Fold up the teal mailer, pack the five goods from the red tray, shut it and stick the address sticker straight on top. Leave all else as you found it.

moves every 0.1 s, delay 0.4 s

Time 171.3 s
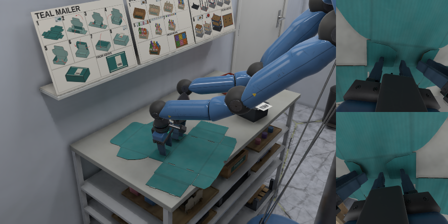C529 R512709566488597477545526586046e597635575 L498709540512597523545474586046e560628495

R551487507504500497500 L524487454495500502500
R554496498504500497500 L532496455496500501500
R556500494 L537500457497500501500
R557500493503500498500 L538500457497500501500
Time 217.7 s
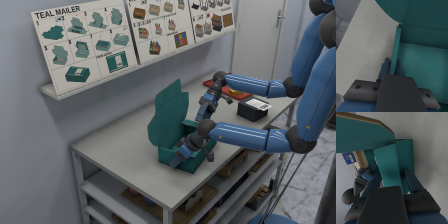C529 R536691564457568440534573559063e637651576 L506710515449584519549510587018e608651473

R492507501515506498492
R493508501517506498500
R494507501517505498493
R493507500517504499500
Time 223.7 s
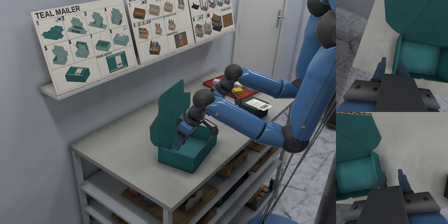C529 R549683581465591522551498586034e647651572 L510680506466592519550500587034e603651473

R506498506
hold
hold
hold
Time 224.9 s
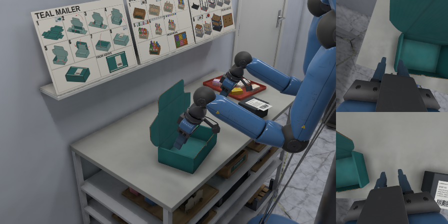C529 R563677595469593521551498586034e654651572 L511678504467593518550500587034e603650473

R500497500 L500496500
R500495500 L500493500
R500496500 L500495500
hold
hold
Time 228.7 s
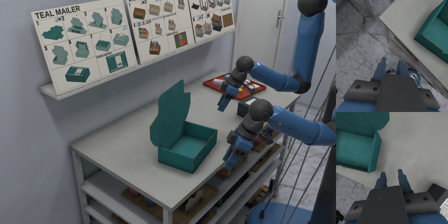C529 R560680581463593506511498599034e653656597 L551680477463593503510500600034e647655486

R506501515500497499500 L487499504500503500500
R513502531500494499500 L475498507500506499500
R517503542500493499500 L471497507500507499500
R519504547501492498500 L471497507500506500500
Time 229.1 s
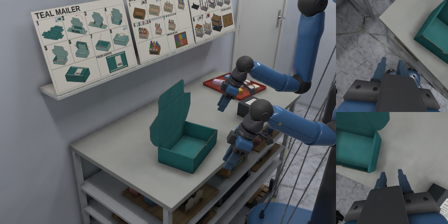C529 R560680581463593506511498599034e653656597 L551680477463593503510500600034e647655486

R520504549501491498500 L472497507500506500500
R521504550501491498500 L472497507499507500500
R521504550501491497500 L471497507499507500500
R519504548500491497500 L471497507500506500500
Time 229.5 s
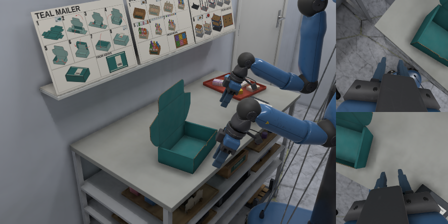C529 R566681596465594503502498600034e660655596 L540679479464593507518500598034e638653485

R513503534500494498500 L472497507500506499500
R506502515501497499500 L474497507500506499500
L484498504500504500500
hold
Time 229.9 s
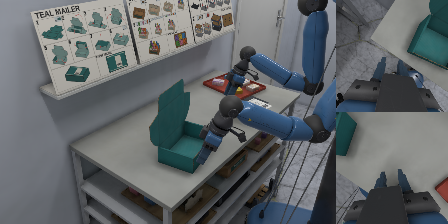C529 R575683618468595498487498599034e664654589 L528678482465593509528501596034e625649485

hold
hold
hold
hold
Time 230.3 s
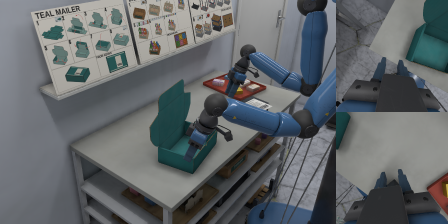C529 R578684624469595497482498598034e661654587 L518678485467594512535500594034e615644484

hold
R500499500
R500499500
hold
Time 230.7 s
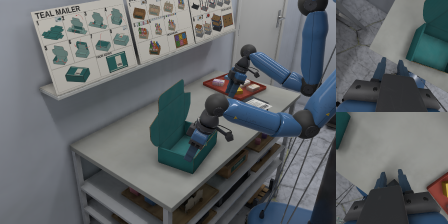C529 R578683624469595497483497598034e661654587 L519677485467594512535500594034e615644484

hold
hold
R499501516500498499540
R498502532500496499540
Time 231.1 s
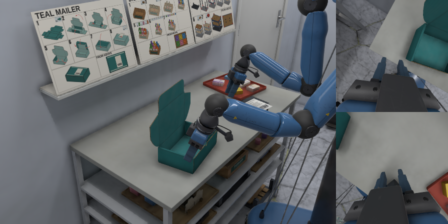C529 R578683624469595497483497598034e661654587 L519678485467594512535500594034e615644484

R498503542500494499540
R499503547501493499540
R504503549501493498530
R511503548501492498500
R518503546501491498500
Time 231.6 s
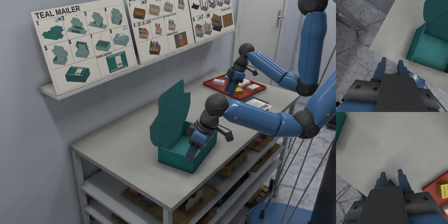C529 R577684631470595496480498598035e656655589 L519678484467594512535500594034e615644484

R524504544501492498500
R526504543501492498500
R525504543501491498500
R525504543501491498500
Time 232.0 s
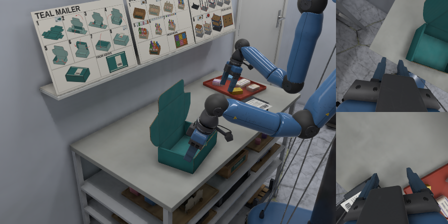C529 R579685652472596493468498595080e644656599 L519678485467594512535500594034e615644484

R526504543501492498500
R526503543501492498500
R526503543501491498500
R526504543501491498500
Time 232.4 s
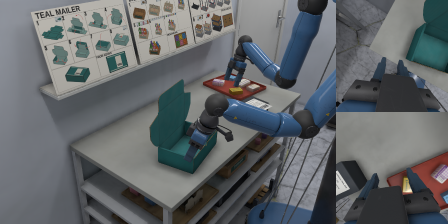C529 R590687672476596490455498589080e640654610 L519678485467594512535500594034e615644484

R525504543501492498500
R525503543501492498500
R525503542501492498500
R521503536501493498500
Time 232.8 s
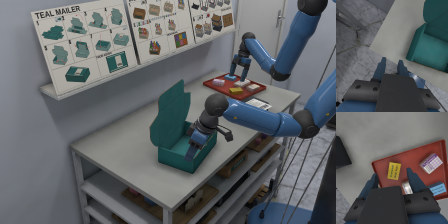C529 R601689691479597487444499583080e638650625 L519678485467594512535500594034e615644484

R516502528501495498500
R508500515501497499500
R502499504
hold
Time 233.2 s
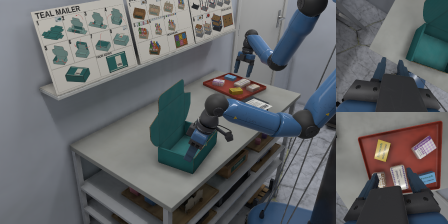C529 R613691711483597485433500575080e638643641 L519678485467594512535500594034e615644484

hold
hold
hold
R499516503500500500494
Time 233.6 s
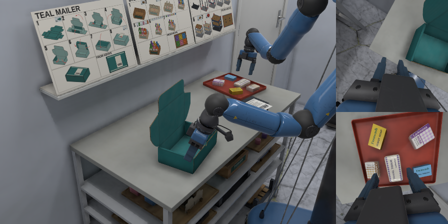C529 R617691718485598485429500571080e639638648 L519677485467594512535500594034e615644484

R498533505
R499538503
R499535502
R500526501
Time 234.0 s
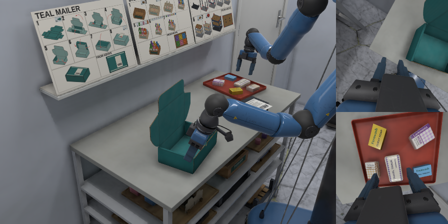C529 R617691718486598485429500571080e639638648 L519678485467594512535500594034e615644484

R500516500
R501507499
hold
hold
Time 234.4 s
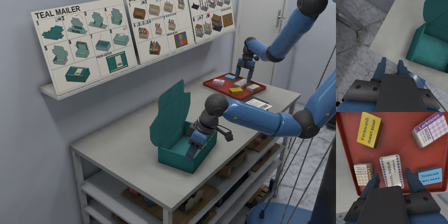C529 R616707720486598485429501571074e638636651 L519678485467594512535500594034e615644484

R500500500500500500460
R500500500500500500460
R500500501500500500460
hold
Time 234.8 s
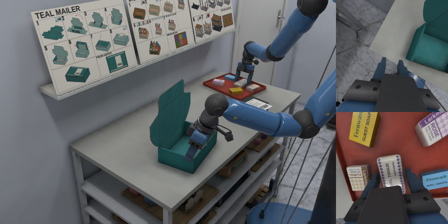C529 R617711720486598485429500571074e638636651 L519678485467594512535500594034e615644484

hold
R500500500500500500460
R500500500500500500490
R500500500500500500490
R500500500500500500490
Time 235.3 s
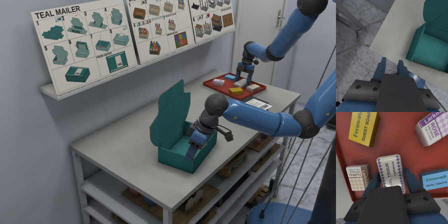C529 R617711720486598485429500571061e638636652 L519678485467594512535500594034e615644484

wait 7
R501500499
hold
hold
hold
R500485500
R500469500
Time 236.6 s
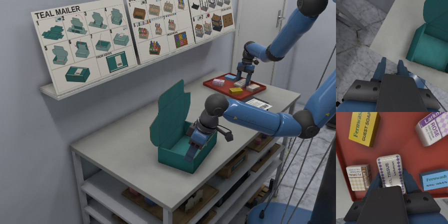C529 R617711720485598485429500571057e638636651 L519678485467594512535500594034e615644484

R499457498
R497452493500501500500
R489460479500504500500
R480475464499507500500
R474487455499508501500
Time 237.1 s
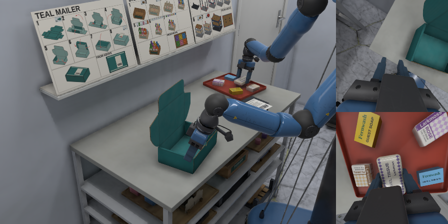C529 R617705720486598486429500571057e638637650 L519678485467594512535500594034e615644484

R472495453501509502500
R473498451501510502500
R473498451501509501500
R473498452500509501500
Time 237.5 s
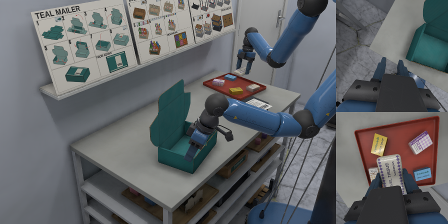C529 R612688711485598487434500575057e638643641 L519677485467594512535500594034e615644484

R473498452499510501500
R473499452498510501500
R473499452497509500500
R473498451497509500500
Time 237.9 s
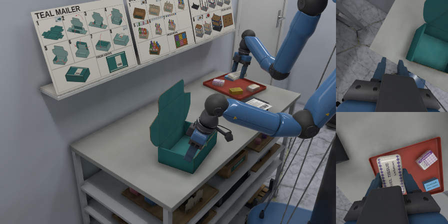C529 R600686690482598492445496584057e637651622 L519678485467594512535500594034e615644484

R473498452498509500500
R473498452498510500500
R474498451499510500500
R476498450499509500500
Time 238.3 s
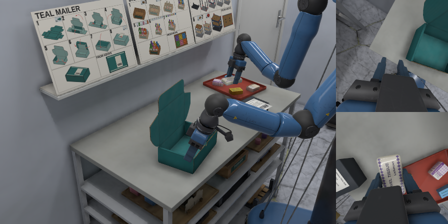C529 R588685668481598494458498591057e639654608 L519678485467594512535500594034e615644484

R477498450499509501500
R477498450499510501500
R477498449499510500500
R477498450499509500500
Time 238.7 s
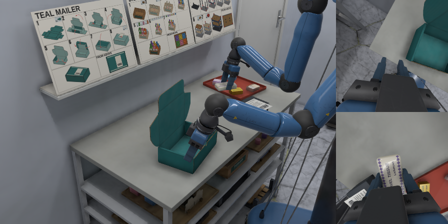C529 R576684647480598495473499596057e643656600 L519678485467594512535500594034e615644484

R477498450499509501500
R477498449499509501500
R477498449499509500500
R478498450499509500500
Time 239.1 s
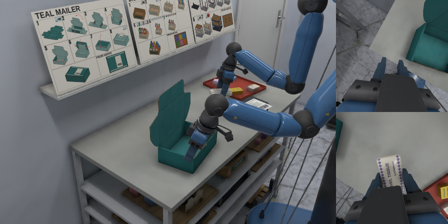C529 R566683625480598498487499599057e646656596 L519678485467594512535500594034e615644484

R477498450500510500500
R477498450500510501500
R476498449499509501500
R474499450499509500500
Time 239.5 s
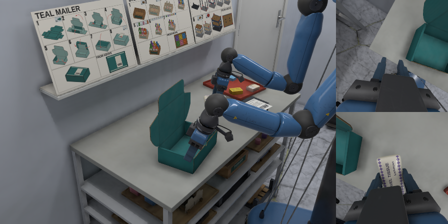C529 R556682602479598501501500600057e642656596 L519678485467594512535500594034e615644484

R473499452499509500500
R472499453499509500500
R471500453500509500500
R470500453500509501500
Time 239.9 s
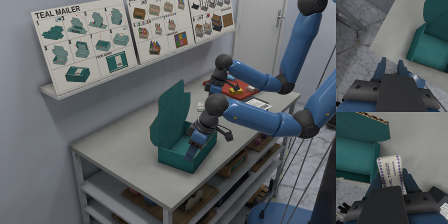C529 R546682580479598504516499599057e631654592 L519678485467594512535500594034e615644484

R470500454499509501500
R471500454499509500500
R472503455499509500500
R475517462499507501500
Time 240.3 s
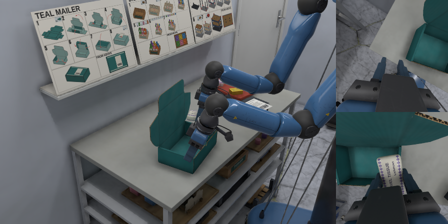C529 R534682559481598507530499595057e616649583 L519678485467594512535500594034e615644484

R480532473500505501500
R488544486
R495549497499501501500
R498543501
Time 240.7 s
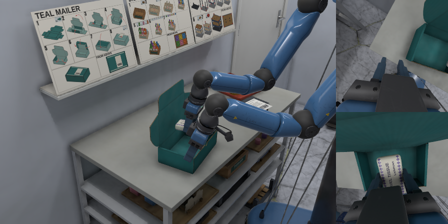C529 R521683539482598510544499590057e601639570 L519678485467594512534500594034e615644484

R498531501
R499519501
R501511501500500500515
hold
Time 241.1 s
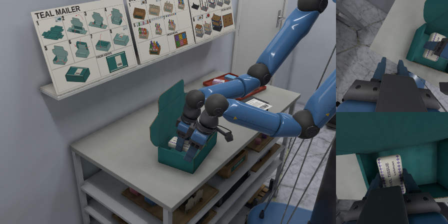C529 R515701531482598511549499587057e594632564 L519678485467594512535500594034e615644484

R500501500
R500500500
hold
hold
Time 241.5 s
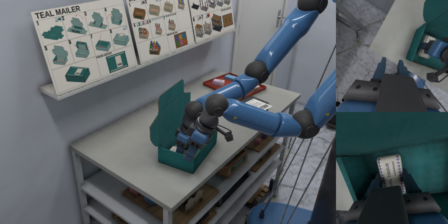C529 R514711532482598510549500587057e591629563 L519678485467594512535500594034e615644484

hold
hold
R501483500
R502466500
R503455500
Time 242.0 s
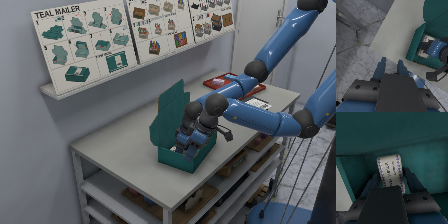C529 R514711532482598510549500587072e591629563 L519678485467594512535500594034e615644484

R504450501
R509454511
R516463523
R523478535500501499500
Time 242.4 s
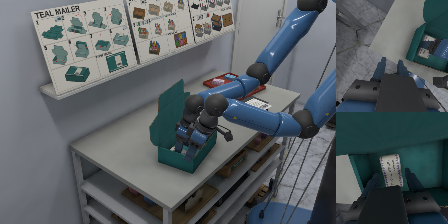C529 R515701532481598510549500587072e594632565 L519678485467594512535500594034e615644484

R527492544500502499500
R528499547
R529500547501502500500
R529500547
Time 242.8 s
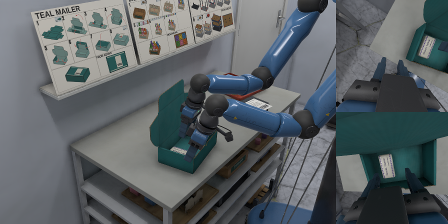C529 R520683538481598510548501587072e599637569 L519678484467594512535500594034e615644484

R528500547500502499500
R527500548500502499500
R526501548501502499500
R523502549501502500500
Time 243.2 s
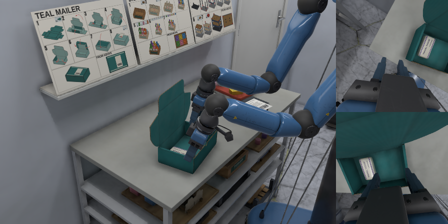C529 R533682559481598510551501586072e612647580 L519678485467594512535500594034e615644484

R521502551501502500488
R520503552
R518503551500502499500
R517503551
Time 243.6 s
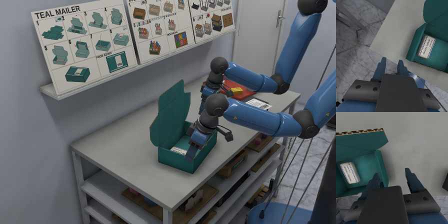C529 R544682580482598510553501585072e626653590 L519678485467594512535500594034e615644484

R517504552501502500500
R518504552
R518503551501501500500
R518503552501502500500
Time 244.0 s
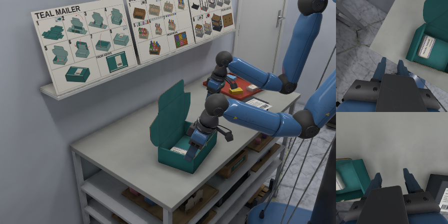C529 R553683602483598510555501584060e636655595 L519678485467594512535500594034e615644484

R517503552
R517503552501502499500
R517503552
R518503552501502500500
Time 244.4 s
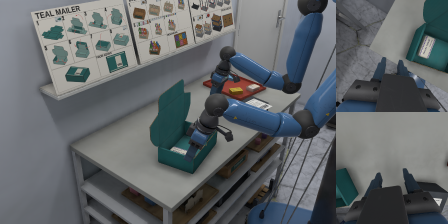C529 R561685625482598511556501583060e642656597 L519678485467594512535500594034e615644484

R518503552
R517503552501501500500
R518503552501502500500
R518503552
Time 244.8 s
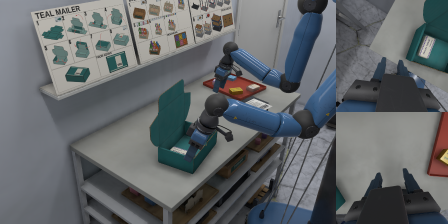C529 R568686648483598511558501581060e641655599 L519678485467594512535500594034e615644484

R517503552501502499500
R517503552
R518503552500501500500
R518503552500502500500
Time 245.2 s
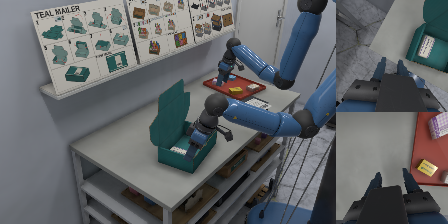C529 R576687671483598512560501580060e638655606 L519678485467594512535500594034e615644484

R518502552
R518502552501502500500
R517502552
R517502551501501500500
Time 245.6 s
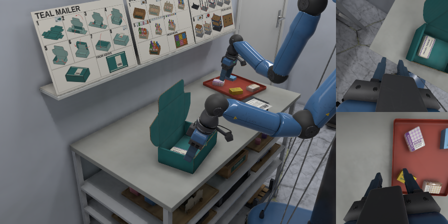C529 R584689693483598512562501579060e634652618 L519678485467594512535500594034e615644484

R518502551501502499500
R518503552
R517502550501502500500
R515501542
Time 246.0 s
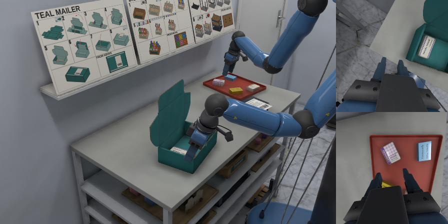C529 R592690716483598512563501577060e631646634 L519678485467594512535500594034e615644484

R512501533
R506500518
hold
hold
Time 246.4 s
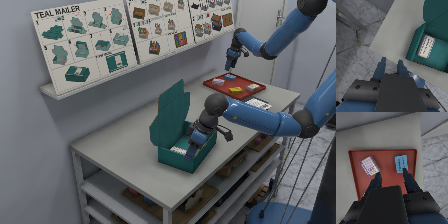C529 R599692738484598513565501576060e631634652 L519678485467594512535500594034e615644484

hold
R500500500
R501508500500501500500
R503523500
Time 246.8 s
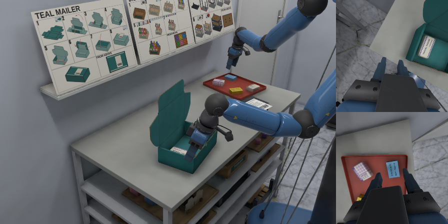C529 R602692745484598513565500576060e631627660 L519678485467594512535500594034e615644484

R504533499500501500500
R502535499
R501530500501500500500
R500520500503500501500
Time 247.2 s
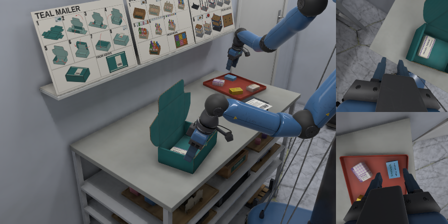C529 R602695745484598514566500575060e631627660 L519678485467594512535500594034e615644484

R500510500
R501503499502500500500
R500499500
hold
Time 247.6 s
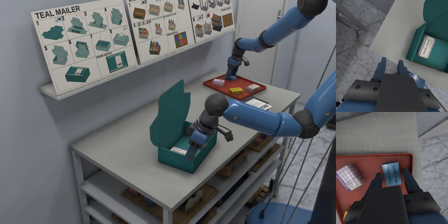C529 R603709745484598515566500575060e630622664 L519678485467594512535500594034e615644484

R500499501500500500460
R500500500500500500460
R500500500500500500460
hold
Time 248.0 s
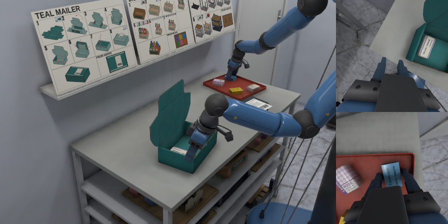C529 R603711744484597517566498575060e631624662 L519678485467594512535500594034e615644484

R500500500500500500460
R500500500500500500490
R500500500500500500490
R500500500500500501490
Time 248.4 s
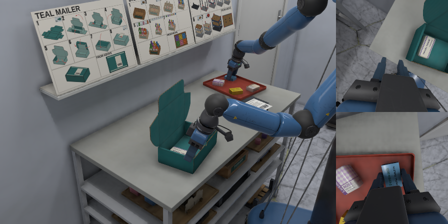C529 R603711744484597517566498575044e630624663 L519678485467594512535500594034e615644484

hold
R501500500500500500500
hold
hold
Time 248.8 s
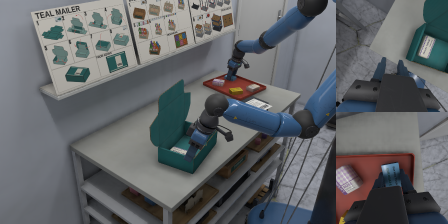C529 R603711744484597517566498575042e630623663 L519678485467594512535500594034e615644484

hold
R500485500
R500469500
R499456497
R497450491
R491460475
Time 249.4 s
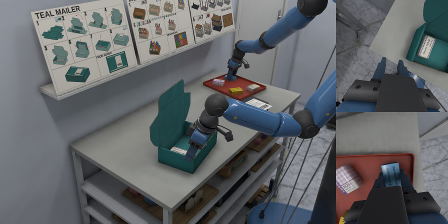C529 R603710744484597517566498575042e631623663 L519678485467594512535500594034e615644484

R485476458499499500500
R482489449499498500500
R481496447499498500500
R480498446
